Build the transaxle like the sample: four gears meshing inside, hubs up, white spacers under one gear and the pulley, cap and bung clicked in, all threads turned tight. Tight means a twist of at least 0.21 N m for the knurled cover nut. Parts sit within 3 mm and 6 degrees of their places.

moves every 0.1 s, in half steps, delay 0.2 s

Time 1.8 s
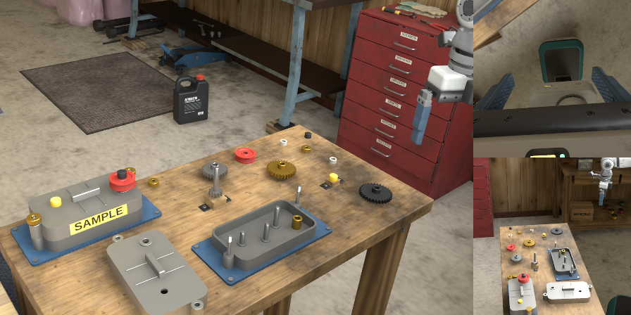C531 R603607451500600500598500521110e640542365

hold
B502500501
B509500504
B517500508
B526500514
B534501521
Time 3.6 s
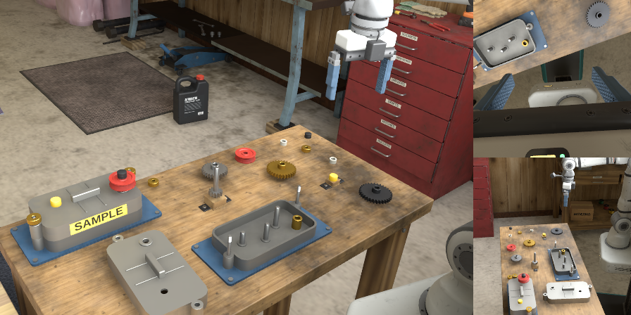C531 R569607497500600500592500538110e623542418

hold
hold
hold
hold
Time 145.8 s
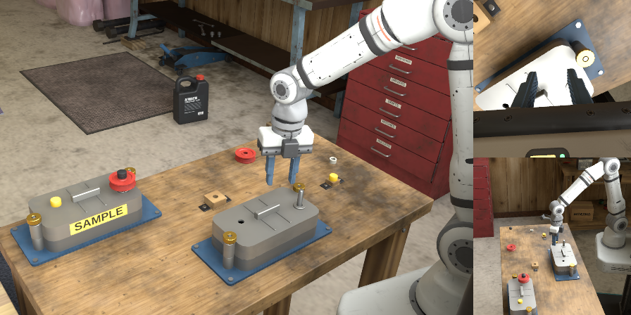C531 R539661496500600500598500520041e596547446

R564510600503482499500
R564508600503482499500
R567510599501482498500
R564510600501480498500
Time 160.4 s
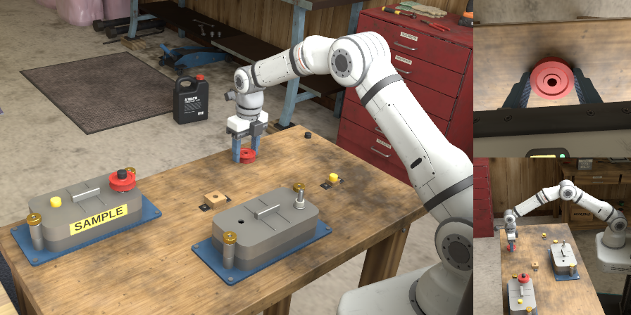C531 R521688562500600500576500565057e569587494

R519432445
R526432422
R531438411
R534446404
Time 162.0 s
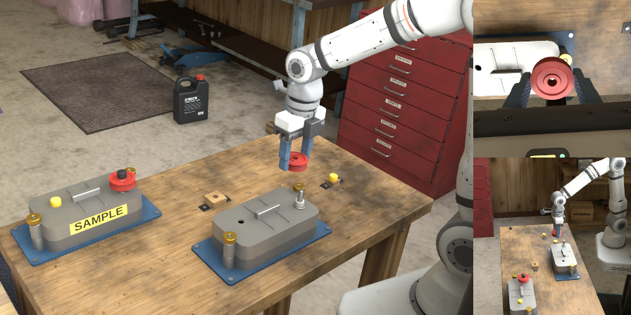C531 R545650493500600501576499565057e603544440

R508540475
R502534494
R500520500
hold
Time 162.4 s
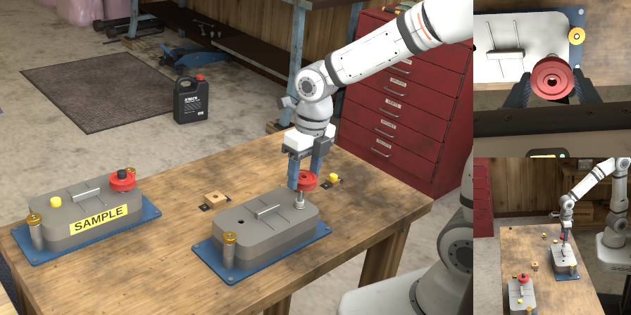C531 R548655484500600500576500565057e608543435

hold
hold
R500500500
R500504500
R500506500
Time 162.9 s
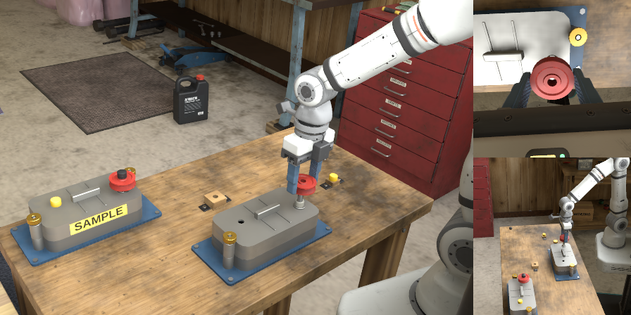C531 R548657484500600500576500565057e607543436

R500506500
R500506500
R500506500
R500508500
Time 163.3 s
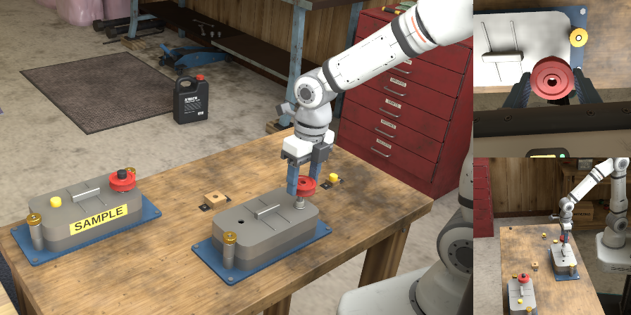C531 R548658484500600500576500565057e606543436

R500510500
R500510500
R500510500
R500510500
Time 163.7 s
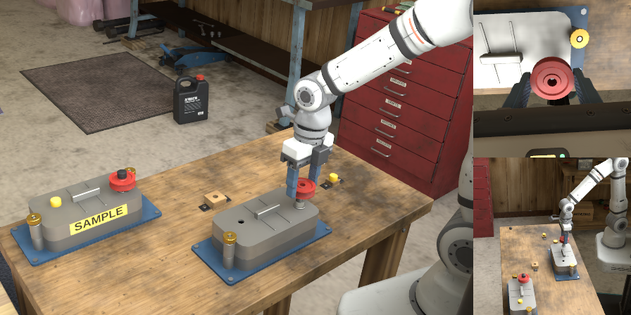C531 R548660484500600500576500565057e605544437

R500510500
R500510500
R501510498
R500510500
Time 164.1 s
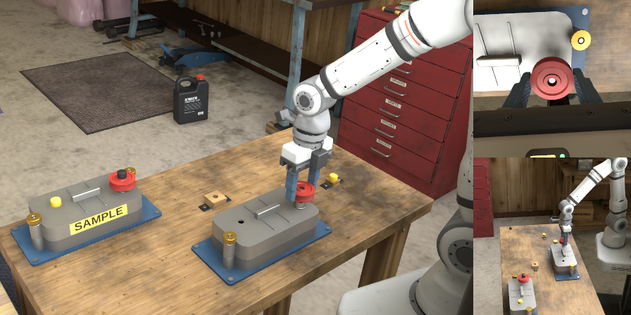C531 R548662484500600500576500565057e604544438

R500510500
R500510500
R500510500
R500508500
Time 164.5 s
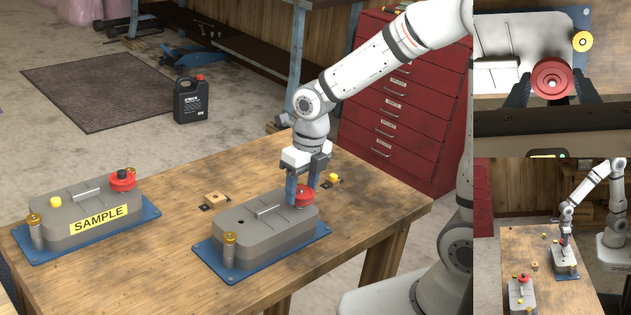C531 R548664484500600500576500565057e603544439

hold
hold
R500500500
hold
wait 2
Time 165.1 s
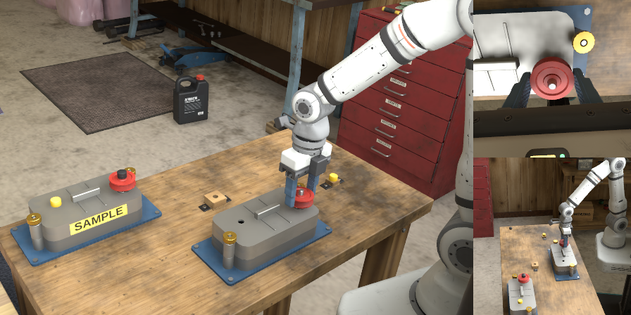C531 R548666484500600500576500565057e602544440

R500500500500500500510
hold
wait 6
R500492500
R500478500
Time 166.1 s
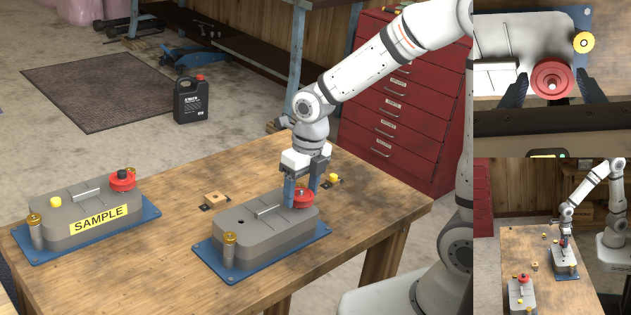C531 R548666484500600500576500565067e602544440

R502458510
R507442531
R511440557
R517456585
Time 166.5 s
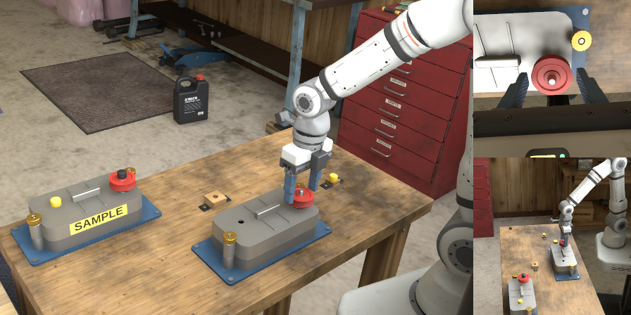C531 R548661485500600500576500565067e604544438

R519478605
R520498614
R520510614
R520520612502500501500
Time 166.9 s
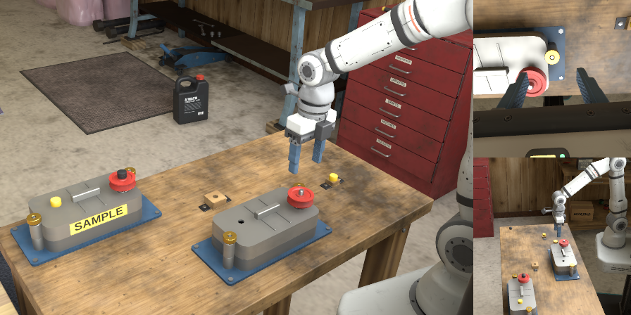C531 R551652501500600500576500565067e605544442

R522524613
R522526613
R520526614
R520526614
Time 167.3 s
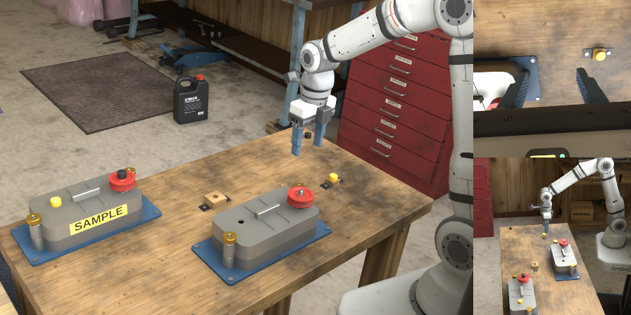C531 R555655524500600500576500565067e599549456

R520524614
R522524613
R520526612
R520526612
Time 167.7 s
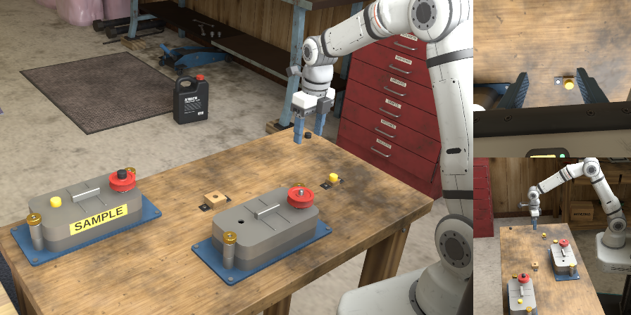C531 R559661547500600500576500565067e595557473

R520528612
R520530612
R519534610
R519538605
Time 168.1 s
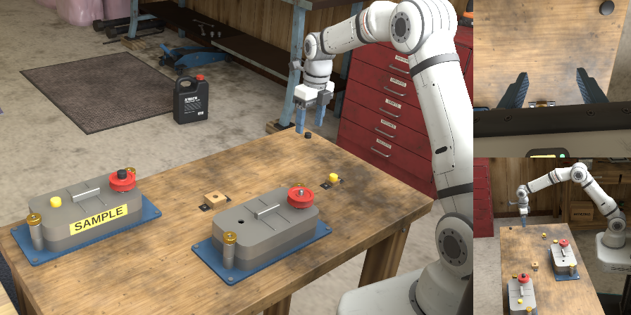C531 R564666571500600500576500565067e594569490

R518542592
R511544567
R507538542
R501526518
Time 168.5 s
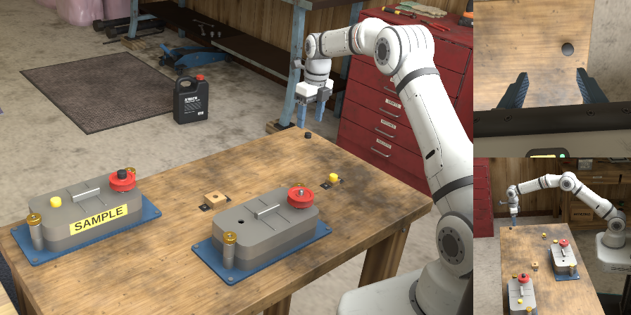C531 R568674592500600500576500565067e594587506

R500514504
hold
hold
hold
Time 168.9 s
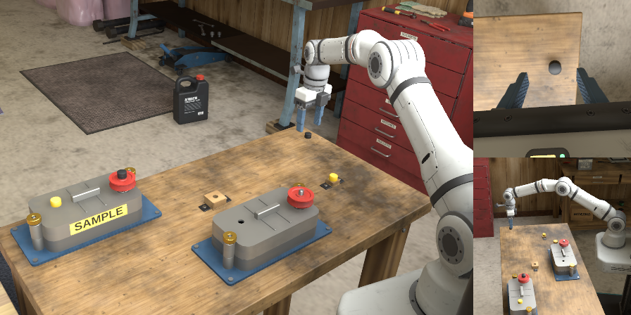C531 R568680597500600500576500565067e594595511

R503514503500500500475
R506528507
R506536507
R503532503
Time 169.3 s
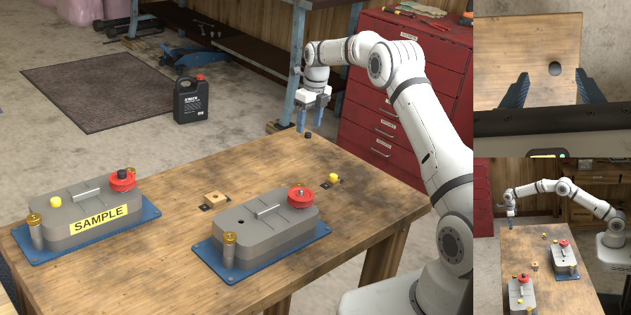C531 R569682598500600500576500565060e594595511

R501520498
R501512498
hold
hold
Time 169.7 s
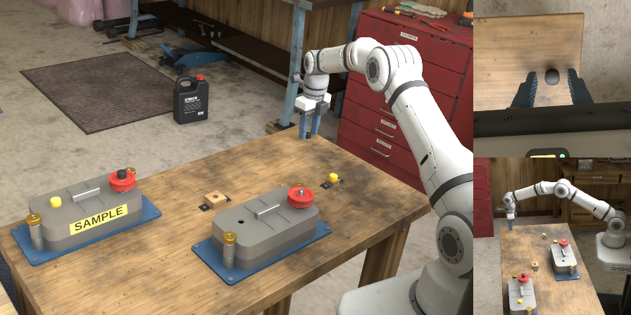C531 R569687598500600500576500565042e594598513

hold
R500498500500500500460
R500498500500500500460
R500500500500500500460
R500500500500500500463
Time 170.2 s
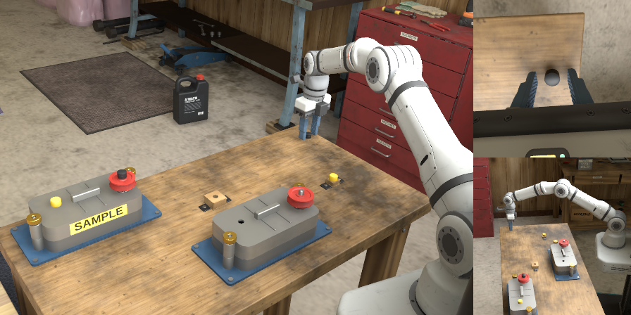C531 R569688598500600500576500565041e594598513

hold
hold
R501496498
R500482494
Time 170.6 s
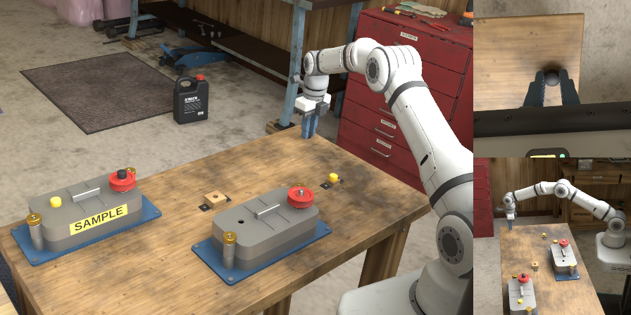C531 R569688598500600500576500565020e594598513

R498464484
R492448456
R485442427
R481444405
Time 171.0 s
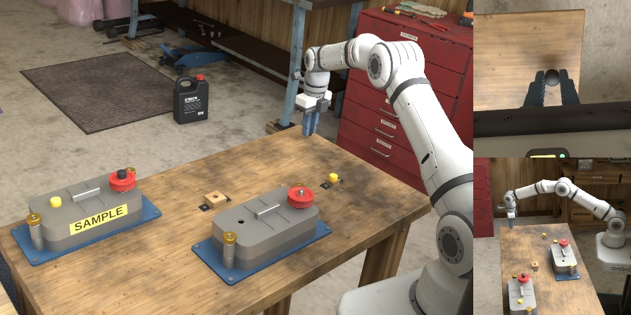C531 R569683596500600500576500565020e594595512

R479450394
R479458389
R480460388
R480462388
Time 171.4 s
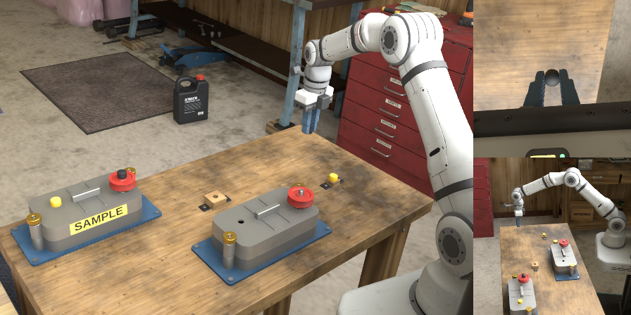C531 R565672577500600501576499565020e594577498

R480464388
R478466387
R478466387
R478464387
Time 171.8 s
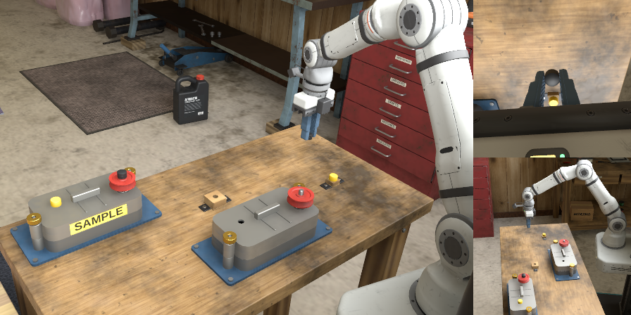C531 R561665554500600501576499565020e594562481

R478464387
R478464387
R480464388
R480466388
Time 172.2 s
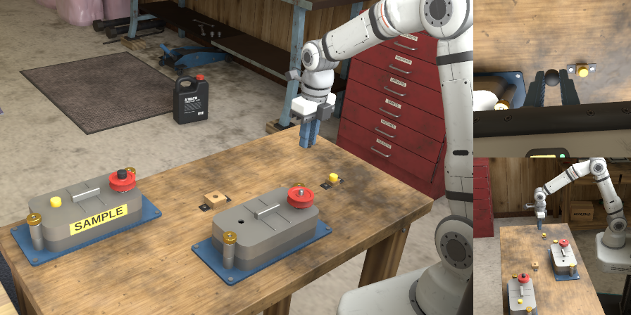C531 R557658530500600501576499565020e597551463

R478468387
R476472386
R478478387
R479492394
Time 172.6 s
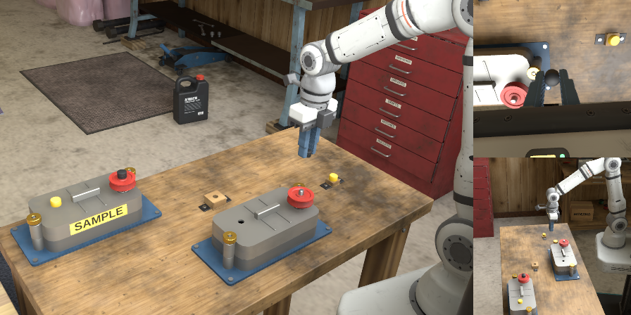C531 R552651507500600501576499565020e603545446

R482508408
R486528440
R493542471
R497538492
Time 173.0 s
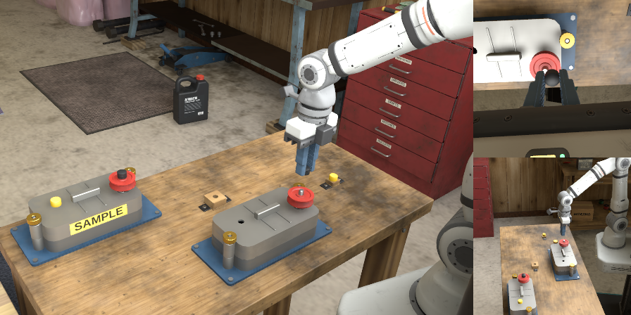C531 R549650486500600501576499565020e609543434

R498522499
hold
hold
hold
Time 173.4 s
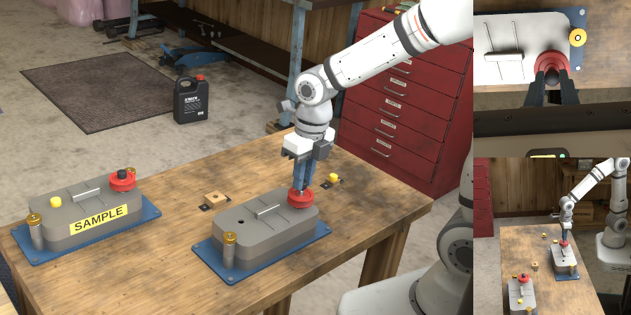C531 R548657484500600500576500565020e607543436

R500500500
R500504500
R500506500
R500508500
R500506500
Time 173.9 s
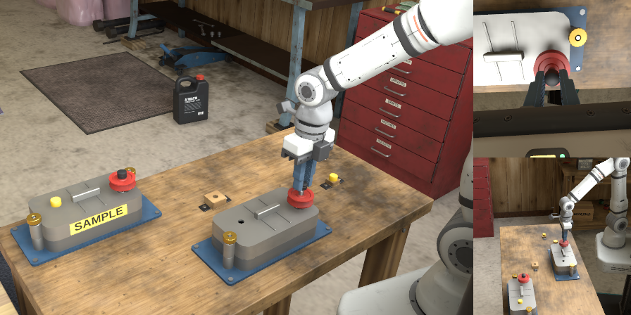C531 R548657484500600500576500565020e607543436

R500508500
R500508500
R500508500
R500508500
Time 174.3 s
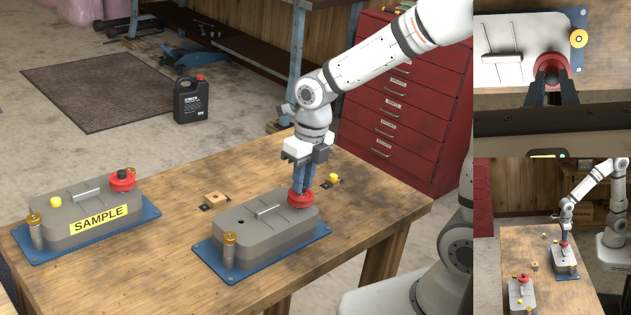C531 R548659484500600500576500565020e606543437

R500508500
R500508500
R500510500
R500512500
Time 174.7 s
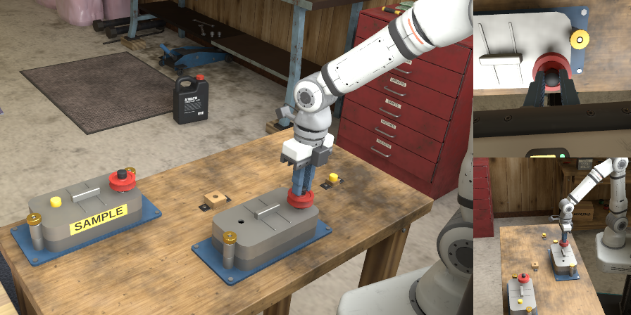C531 R548660484500600500576500565020e605544437

R500516500
R500518500
R500522500
R500524500
R500526500
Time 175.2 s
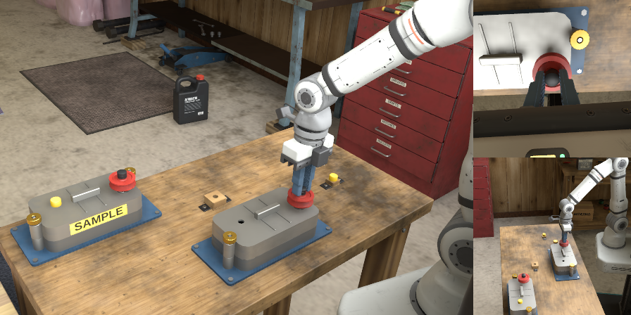C531 R548661484500600500576500565020e605544438

R497502501
R499502502
hold
hold
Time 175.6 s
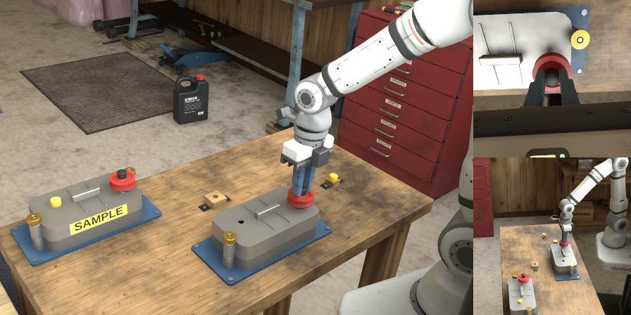C531 R548661484500600500576500565020e605544437

hold
hold
R500500500
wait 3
R500500500500500500523
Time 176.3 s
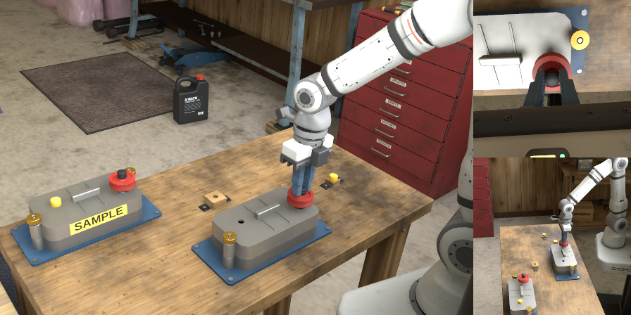C531 R548661484500600500576500565020e605544438

hold
hold
hold
hold
hold
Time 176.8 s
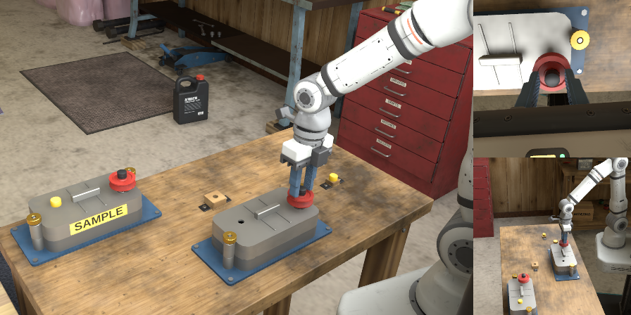C531 R548661484500600500576500565039e605544438

hold
R500488500
R502472501
R510458513500498500500
R519452532500496500500
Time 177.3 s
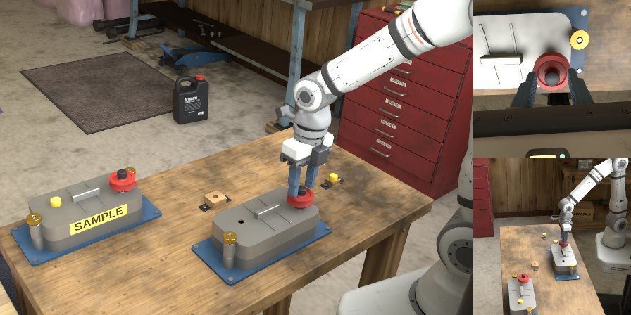C531 R548659484500600500576500565043e605544437

R533466557500492500500
R544488577500490500500
R551512586500490500500
R553526591501492498500
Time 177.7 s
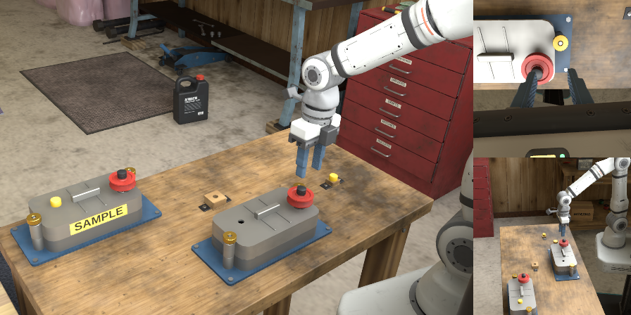C531 R553651493500600500573500568043e609543435

R554536589501490498500
R552542589501490498500
R551548586500490500500
R550550588502490501500
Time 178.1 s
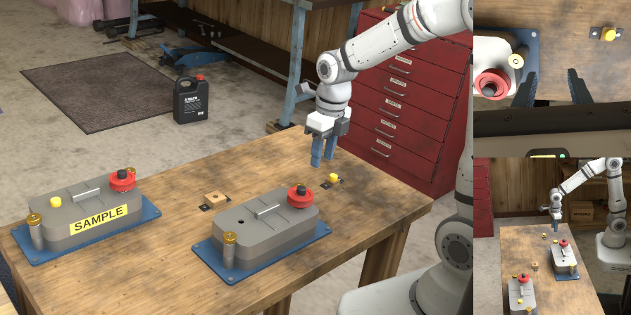C531 R563657511500600500568500573043e606545445

R548554583503490499500
R543556574503490499500
R533556557501492498500
R521550537
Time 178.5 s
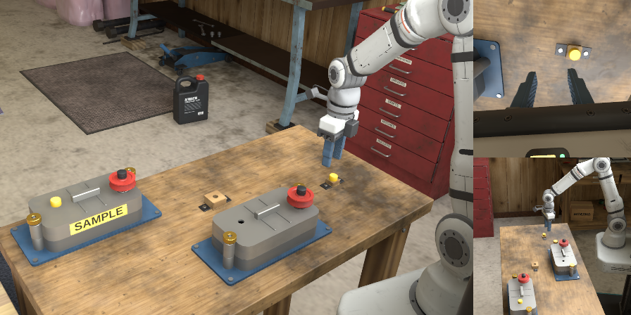C531 R573667528500600500563500578043e603549459

R509536519502498501500
R504520506502498501500
R502508501
hold
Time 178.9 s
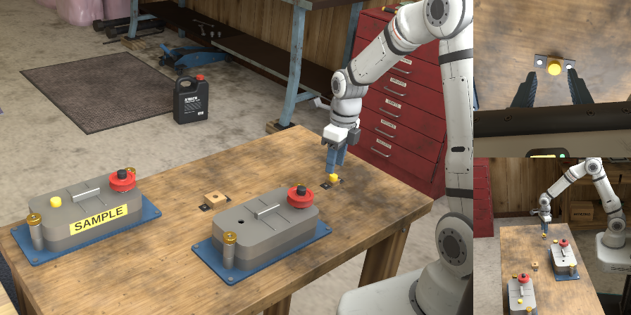C531 R577676535500600500560500580043e602554470

hold
R502512501
R503526503
R503532503
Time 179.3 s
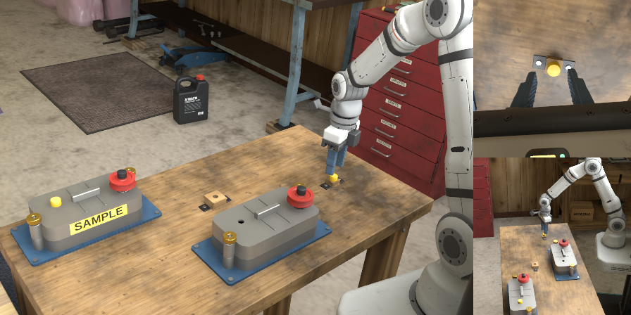C531 R577677535500600500560500580043e602554471

R502528501
R501518498
R500510500
hold
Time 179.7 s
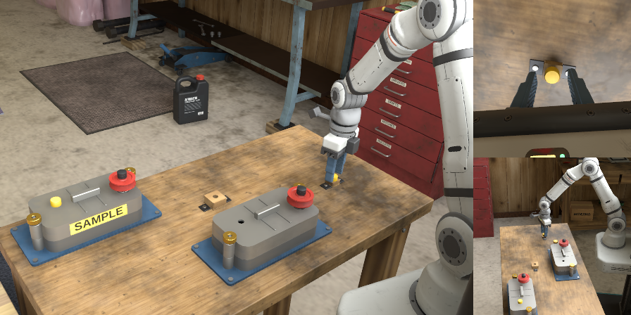C531 R578683536500600500560500580043e601556474

R500502500
hold
hold
R500500500500500500460
R500500500500500500460
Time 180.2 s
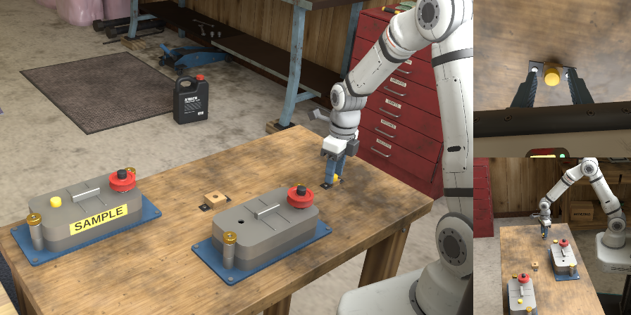C531 R578684536500600500560500580043e600557475

R500500500500500500460
hold
hold
hold
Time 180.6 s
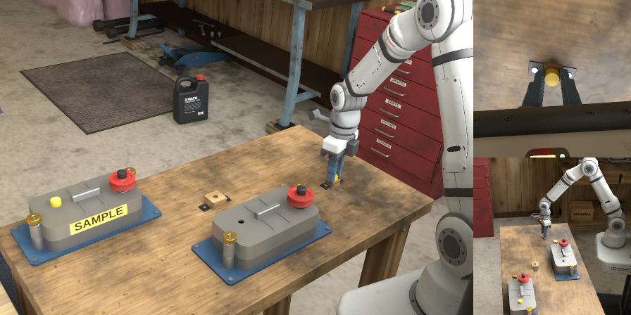C531 R578684536500600500560500580021e600557475

R500496500
R500482500
R499464497
R491442490
R481430479
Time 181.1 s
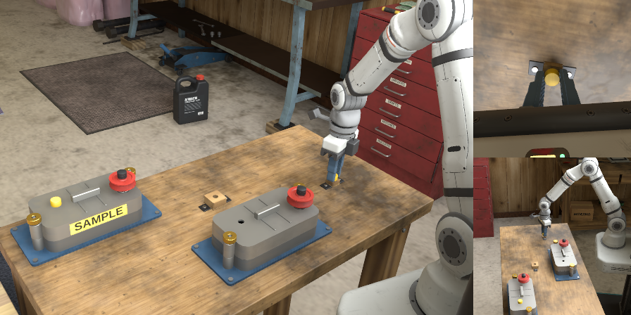C531 R578683536500600500560500580020e600556475

R463428459500498500500
R445436440
R433448427
R427460420498498499500
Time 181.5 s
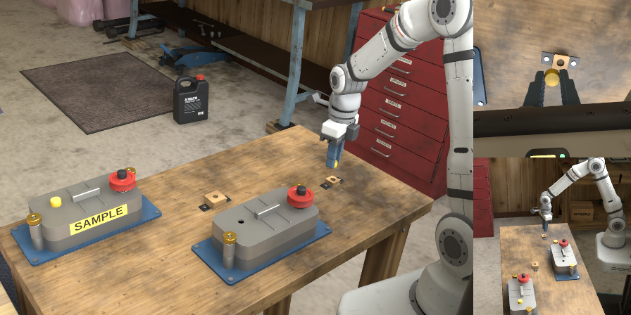C531 R574670531500600501560500580020e602551465

R425470419
R423476418
R423482418
R422482418499498502500
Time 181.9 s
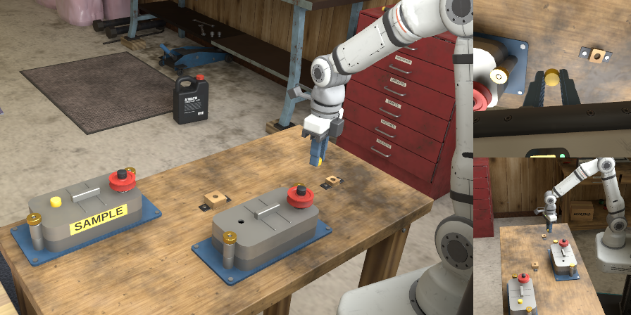C531 R559661516501600501559499581020e601547452

R422484418
R422484416
R422486416498498499500
R422488418
